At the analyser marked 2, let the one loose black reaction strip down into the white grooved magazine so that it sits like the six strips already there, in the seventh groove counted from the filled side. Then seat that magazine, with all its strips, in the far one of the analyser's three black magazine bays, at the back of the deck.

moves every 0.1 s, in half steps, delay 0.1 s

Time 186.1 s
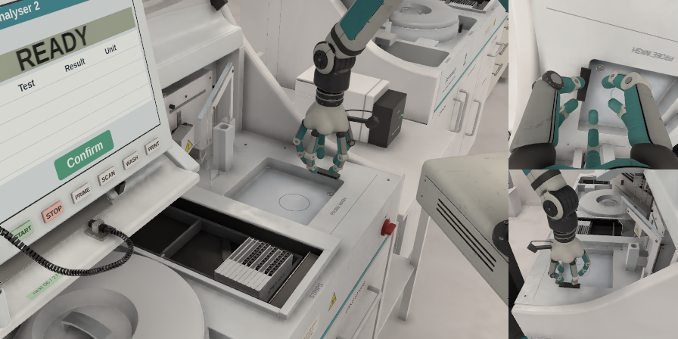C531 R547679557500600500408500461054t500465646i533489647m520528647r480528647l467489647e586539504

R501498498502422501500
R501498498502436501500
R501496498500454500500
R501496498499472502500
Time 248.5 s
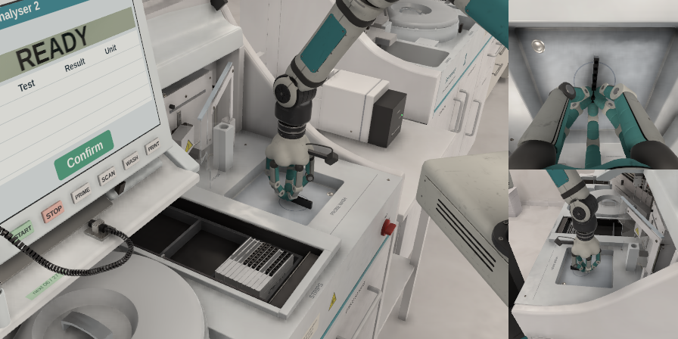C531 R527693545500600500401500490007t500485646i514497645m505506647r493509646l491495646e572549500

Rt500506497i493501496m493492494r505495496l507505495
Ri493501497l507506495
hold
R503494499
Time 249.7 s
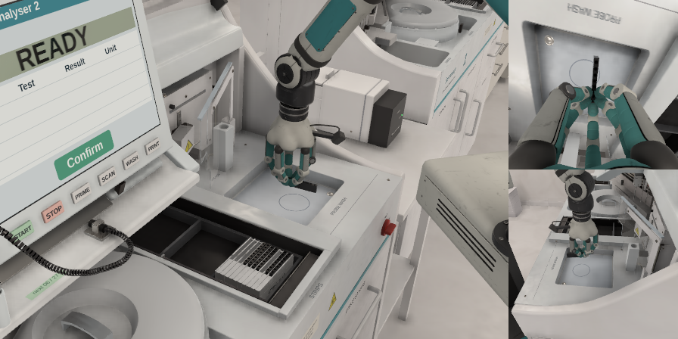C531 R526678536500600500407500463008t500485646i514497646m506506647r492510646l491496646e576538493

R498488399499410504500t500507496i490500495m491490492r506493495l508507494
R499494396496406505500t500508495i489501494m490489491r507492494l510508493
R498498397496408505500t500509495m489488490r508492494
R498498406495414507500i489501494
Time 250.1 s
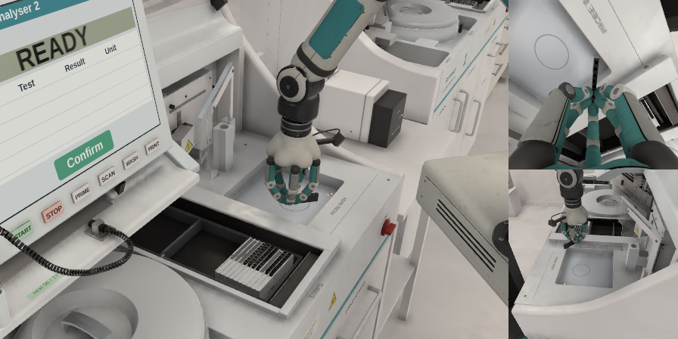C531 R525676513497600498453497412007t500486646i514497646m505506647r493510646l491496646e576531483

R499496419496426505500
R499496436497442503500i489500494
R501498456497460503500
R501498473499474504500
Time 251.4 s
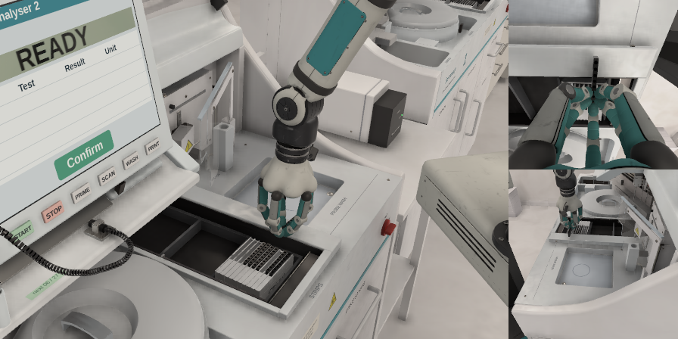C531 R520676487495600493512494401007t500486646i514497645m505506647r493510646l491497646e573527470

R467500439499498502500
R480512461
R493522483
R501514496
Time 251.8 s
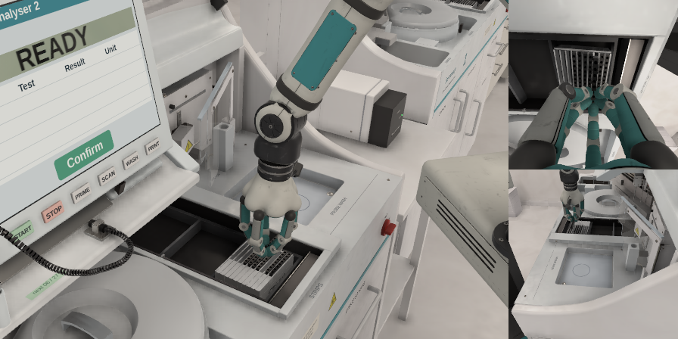C531 R513677474495600493513494401007t500486646i514497645m505506647r493510646l491497646e568528463

hold
R502498501
Rt501508496m488488490
hold
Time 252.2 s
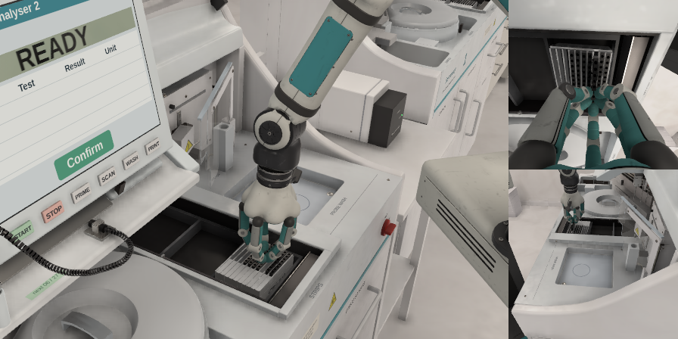C531 R513679474495600493513493401007t500486646i514497645m505506647r493510646l491497646e567530464

hold
R501504498
R499510497499500497500
R501514498t501508495i489499494m488488489l509510492
R503512499500500500500
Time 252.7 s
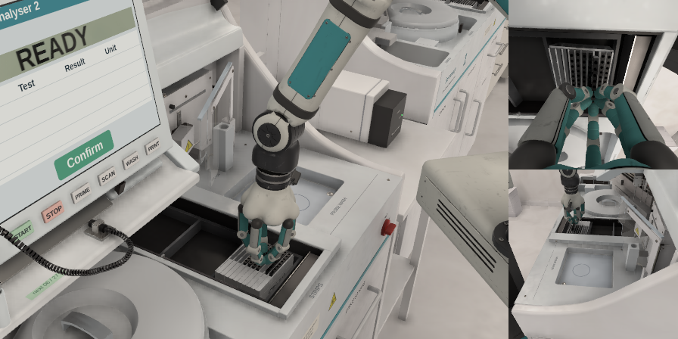C531 R512681474495600492513493401007t500486646i514497645m505506647r493510646l491497646e566531464

R505506498
R508502496
R508502496
R506500496
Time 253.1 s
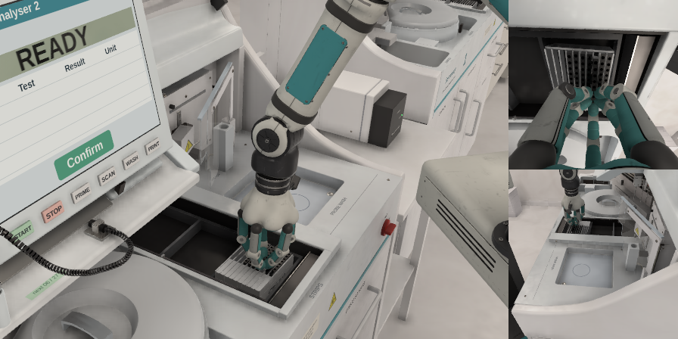C531 R513683473496600492513493401007t500486645i513497645m505506647r493510646l491497645e565532464

R505500498
R503502499
R502504501
R499504502
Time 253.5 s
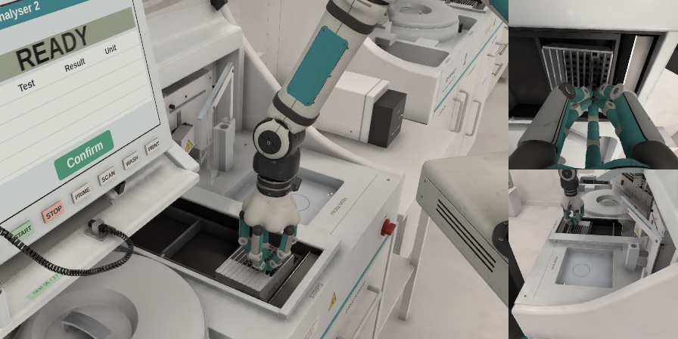C531 R513684473496600492513493401007t500486645i514497645m505506647r493510646l491497645e565532464

hold
hold
hold
R504498501t501508496i489499495m487488489l509510493
R505498504t501506497i492499496m490491492r506493495l507507495
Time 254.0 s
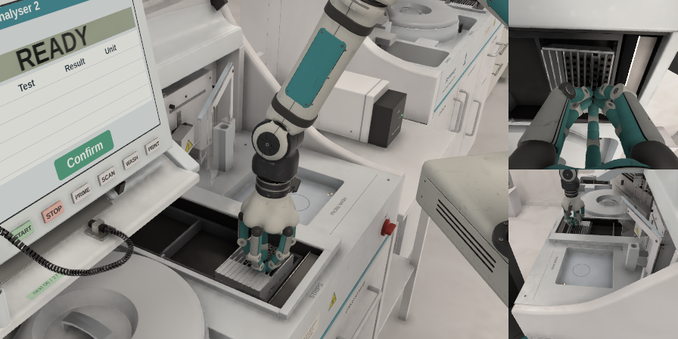C531 R513684473496600492513493401007t500486645i514497645m505506647r493510646l491497645e564533464

Rt500502499i497500499m497497498r502498499l502502499
Rt500500499i501500500m501500500r500501500l499500500
Rt500499500r500501500
Rm500501499r500501499
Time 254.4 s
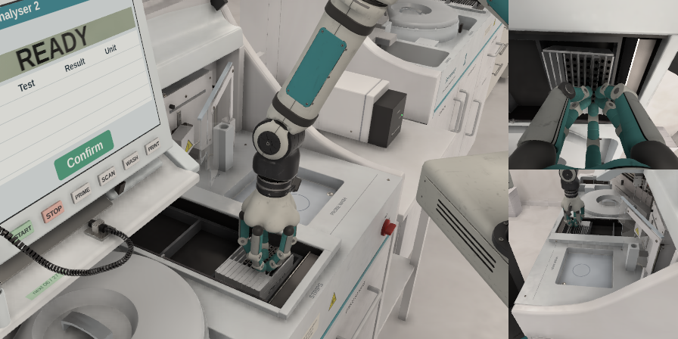C531 R513684474496600492513493401010t500485646i515497646m506507647r492511646l490496646e564533465

Rt500499499i500499499m500501499r499501499l499500499
Rt500497500i502499500m501502500r498502500l497500500
Rt500496500i503498500m502503500r498503501l495499500
Rt500496500r498502500l496499500
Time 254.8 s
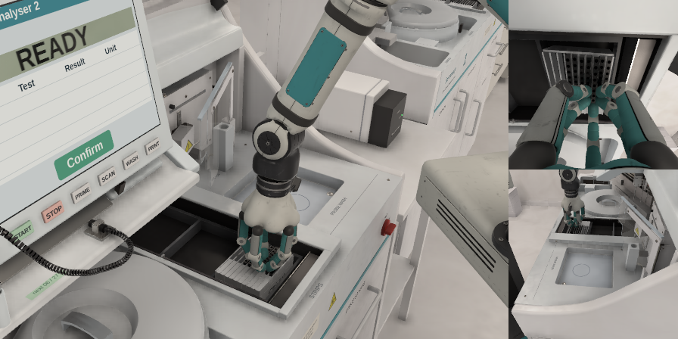C531 R513684474496600492513493401014t500482646i517496646m507509647r491513646l488496645e564533465

Rt500498500r499502500
Ri499500500r499501500
Rt500501501i499500500m502503500r499501501l497499501
hold
hold
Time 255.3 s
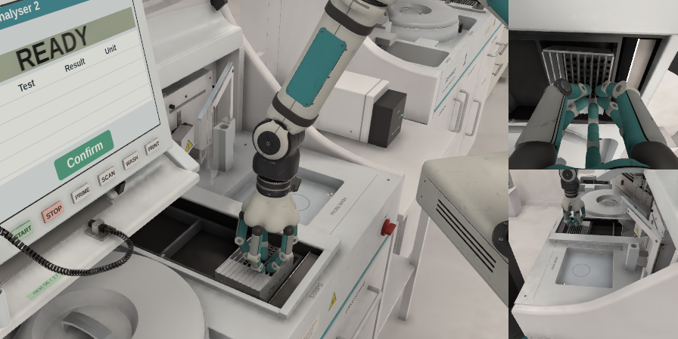C531 R513684474496600492513493401019t500480646i518495646m509512647r489515646l484495646e564533465

hold
hold
Rt500499500
hold
hold
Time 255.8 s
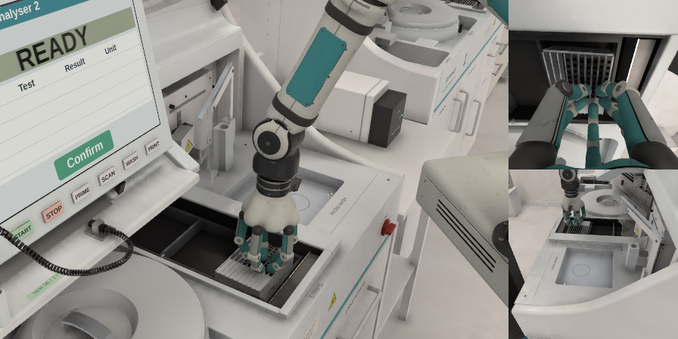C531 R513684474496600492513493401021t500481646i518495646m510513647r489515647l483494646e564533465

R500486500500504500500t500496500i503498500m503505500r498503500l496499500
R497472503501514498500t500491500i507497501m505508500r496506500l493498500
R491474507503538497500t500489500i510496501m507510500r494508500l490497500
R484482509506558494500t500493500r495507500
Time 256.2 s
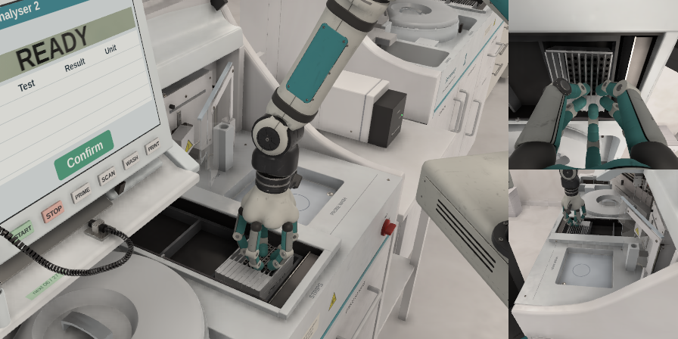C531 R512681474496600493508493401028t500477646i520494646m512517647r488517646l480493646e566531464

R481486510507566492500i505498500
R481488510506566494500
R488490509504552495500
R494492506503534497500l499500500
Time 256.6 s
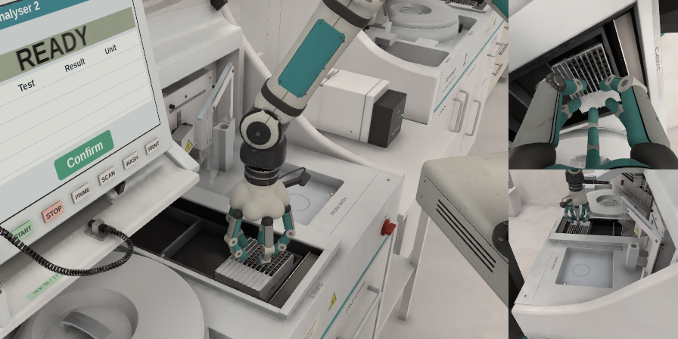C531 R508678477499600499461498408043t500470646i528491647m518524647r483524646l472491646e565531463

R497496503503516499500
R500498500500504500500
hold
hold
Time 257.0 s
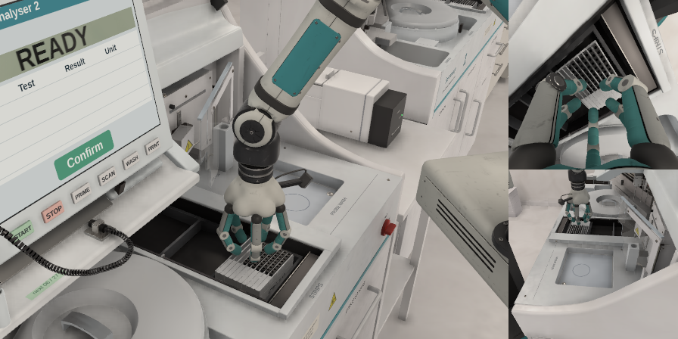C531 R507678478500600500447500415044t500470646i528491646m518524647r483524646l472491646e565532463

Rt500497500i504499500m502503500r498503500l496499500
Rt500493500i507498500m504506500r496506500l493498500
Rt500490500i510497500m506508500r494508500l490497500
Rt500489500i511496500m507509500r493509500l489496500
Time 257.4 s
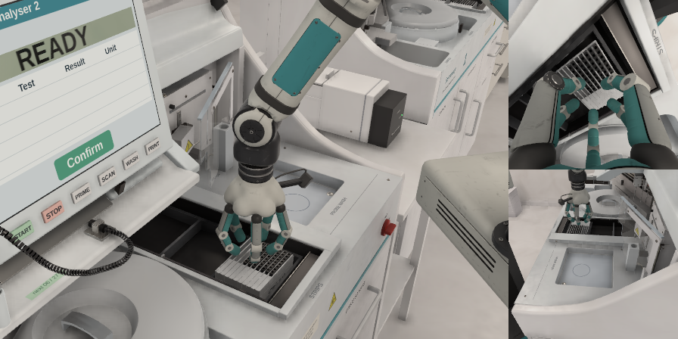C531 R507678478500600500447500415053t500465646i532490646m520527647r480528646l467490646e565532463

Rt500489500i511496500m507510500r493510500l489496500
Rt500489500i511496500m507510500r493510500l489496500
Rt500489500i511496500m507510500r493510500l489496500
Rt500489500i511496500m507510500r493510500l489496500
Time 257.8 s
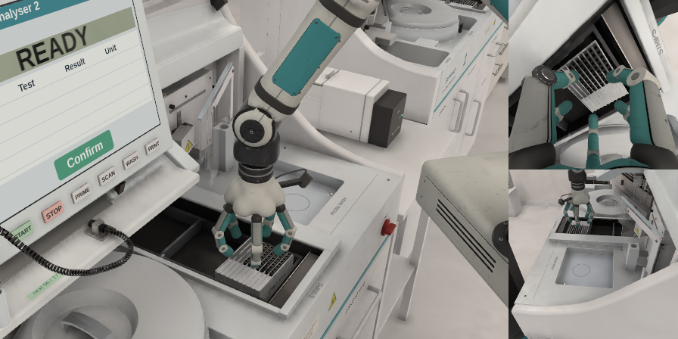C531 R507678478500600500447500415080t500451646i545485647m528539647r472539647l455485646e565532463

Rt500489500i512496500m507510500r493510500l489496500
Rt500489500i512496500m507510500r493510500l488496500
R503498499500502500500t500500501i501500500m500501500r499500500l499500500
R504500499500512500500t500500501i501500500m500500499r499500500l499500500
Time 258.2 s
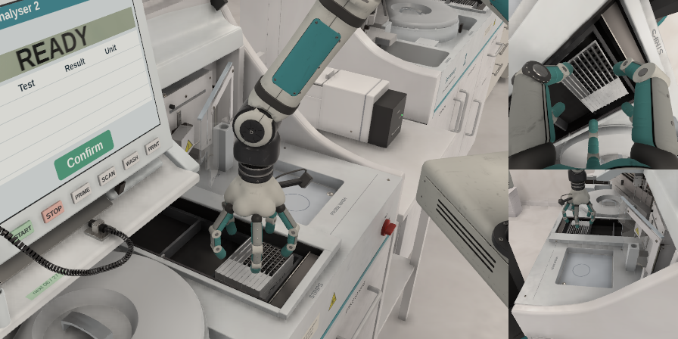C531 R507678478500600500447500415108t500438646i559481647m536550647r464550647l441481647e565532463

R504500499500526500500t500498500i502500500m501502500r499502500l498499500
R506500500500542500500t500492500i507498500m505506500r496506500l493498500
R506502500500556500500t500490500i510497500m506509500r494509500l490497500
R507504498499568502500t500490500i510497500m506508500r494509500l490497500
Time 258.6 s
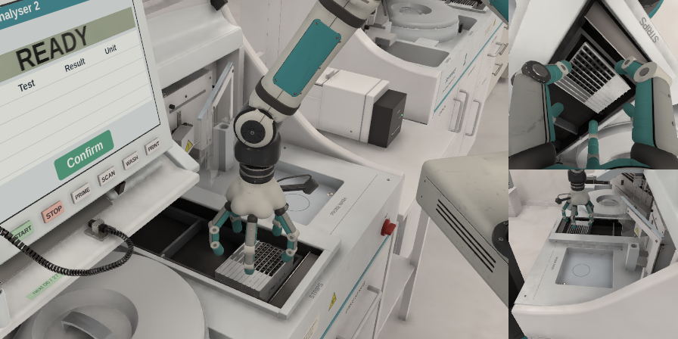C531 R508678478501600500428500431114t500435647i562480647m538553647r462552647l438480647e565532463

R507504498499574502500
R506502500500568500500
R506502500500556500500
R506502500500540500500
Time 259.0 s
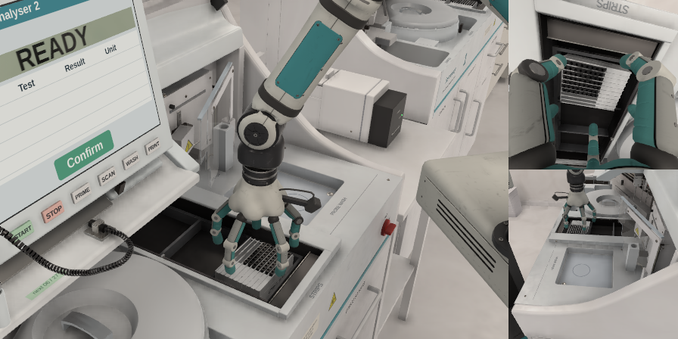C531 R509679478500600499403500477131t500427647i570478647m543559647r457560647l430477647e565532463

R504500499500526500500
R503498499500512500500
R503498499
hold
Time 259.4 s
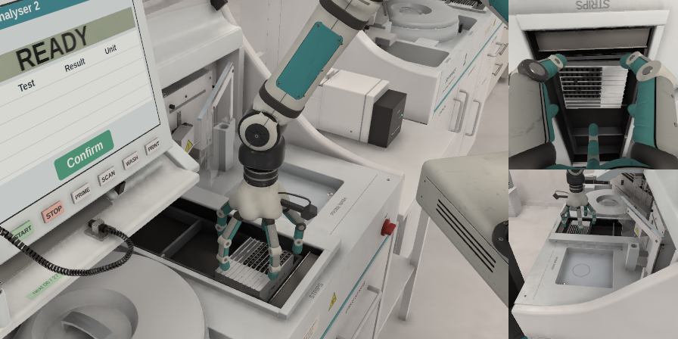C531 R509680478500600499400500493131t500426647i570478647m543559647r457560647l430477647e565532463

hold
R504514499502500501500
R504528499
R503528499
R502522501
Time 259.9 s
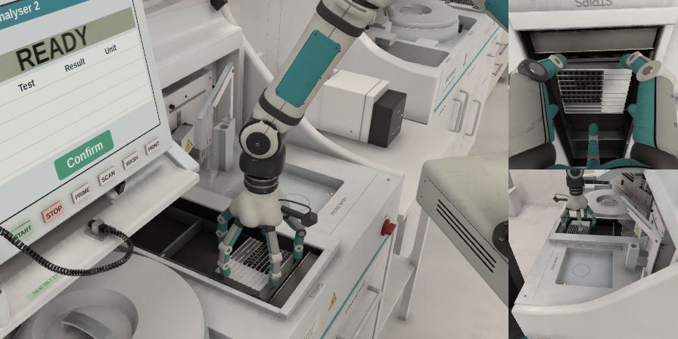C531 R509684478500600500400500493131t500426647i570478647m543559647r457560647l430477647e563534464

R502520501
R503516499
R503510499
Rl499499500
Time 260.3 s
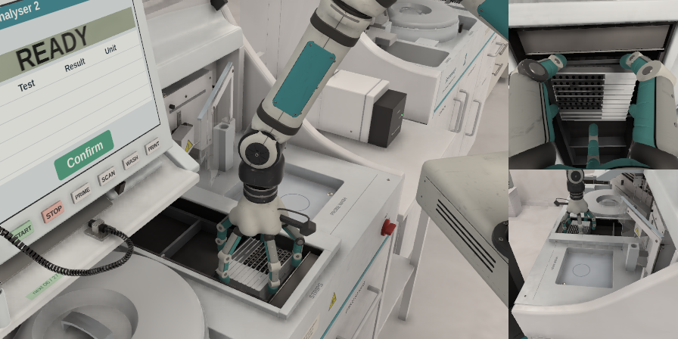C531 R509688478500600500400500493131t500426647i570478647m543560647r457560647l430478647e560538464

hold
hold
Rt500504500i497501500m498498500r501498500
Rt500505500i496501500m497497500r502496500
Ri496501500m497496500
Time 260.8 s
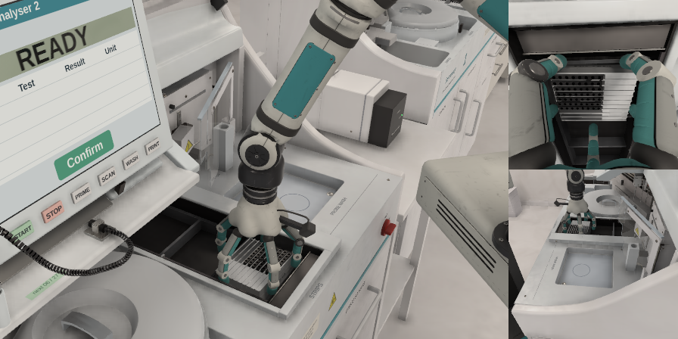C531 R509688478500600501400500493129t500428647i569478647m543559647r457559647l430477647e560538464

Ri496501500m501501500r502496500
Rt500501500i496501500m501501500r503497500
Rt500501500i496501500r503497500
Rt500502500i496501500r503497500
Rt500503500i496501500r502496500
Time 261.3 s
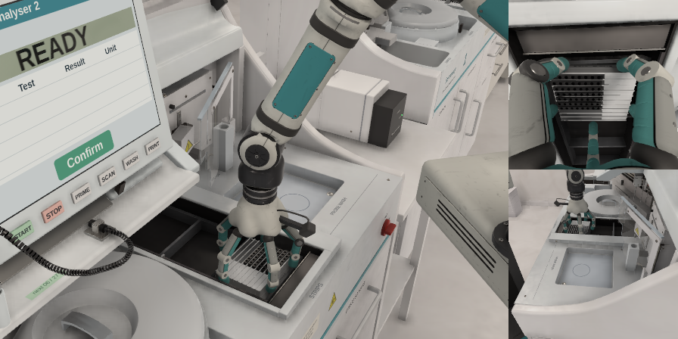C531 R509688478500600501400500493123t500432647i563479647m543559647r461554647l430477647e560538464

Ri501500500r502496500
Rt500502500i501500500r503496500
Rr503496500
Rt500502500r503496500
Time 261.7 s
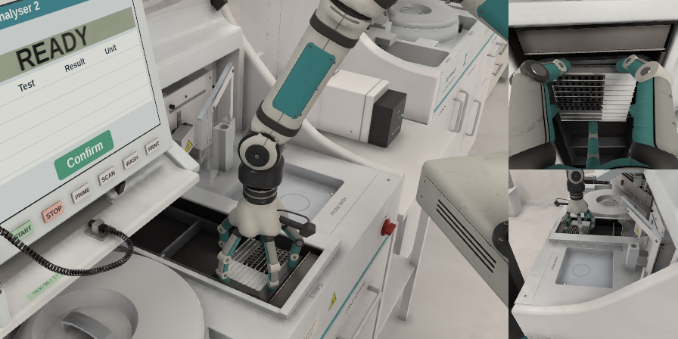C531 R509688478500600501400500493118t500434647i563479647m543559647r464550647l430477647e560538464

Rt500497500r503496500
Rr503496500
Rr503496500
Rt500503500i496501500m497496501l504501501
Rt500511500i486505500m491488501r508489498l514505501
Rt500518499i476508498m485479500r513482495l524508500
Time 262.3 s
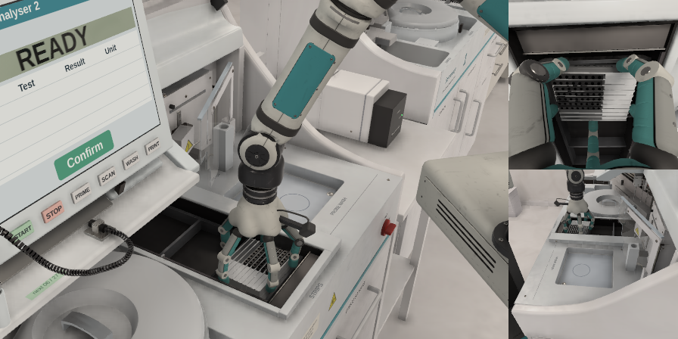C531 R509688478500600501400500493115t500432647i563479647m543559647r467545647l430477647e560538464

Rt500518498i475509497m483477499r515479494l526509499
hold
Rt500516499m482479499l526508499
Rl525508499
Ri479510497
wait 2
R504480499m481480499
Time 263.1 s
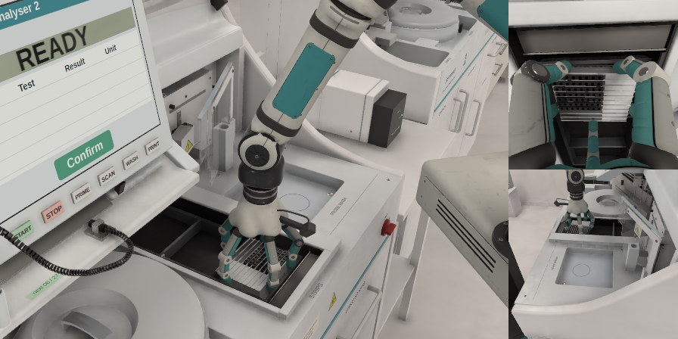C531 R509688478500600501400500493110t500436647i559479647m542557647r468545646l433478647e560538464

R503462499
R502456501i480511498l526509499
R500460500500500500500
R501474498
